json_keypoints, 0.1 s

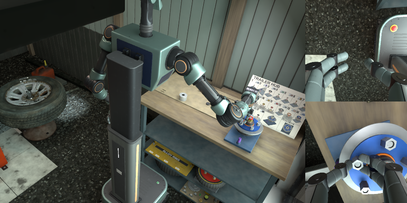R 415 -515 981, 8 -1 -100, 98 -18 9, 10, tips 0 -14 145, 12 13 147, -12 14 146. L 105 330 659, -2 12 -99, -8 -99 -12, 30, tips 0 24 145, 12 -23 147, -12 -23 147. Base. Camera -889 -730 2028, 64 45 -62, 61 -79 6
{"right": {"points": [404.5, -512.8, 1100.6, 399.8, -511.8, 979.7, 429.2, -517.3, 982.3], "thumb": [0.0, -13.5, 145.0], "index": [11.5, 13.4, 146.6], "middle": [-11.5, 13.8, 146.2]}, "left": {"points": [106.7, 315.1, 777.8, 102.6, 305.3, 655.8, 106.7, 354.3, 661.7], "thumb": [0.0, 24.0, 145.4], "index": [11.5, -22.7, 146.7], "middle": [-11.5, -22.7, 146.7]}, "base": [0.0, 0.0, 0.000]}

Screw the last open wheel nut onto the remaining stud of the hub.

{"right": {"points": [408.2, -506.8, 1100.6, 407.4, -507.0, 980.2, 422.8, -519.6, 981.8], "thumb": [0.0, -6.6, 142.0], "index": [11.5, 6.3, 143.8], "middle": [-11.5, 7.8, 144.3]}, "left": {"points": [106.5, 315.2, 777.8, 102.4, 305.3, 655.7, 106.5, 354.4, 661.7], "thumb": [0.0, 24.3, 145.5], "index": [11.5, -23.0, 146.8], "middle": [-11.5, -23.0, 146.8]}, "base": [0.0, 0.1, 0.000]}
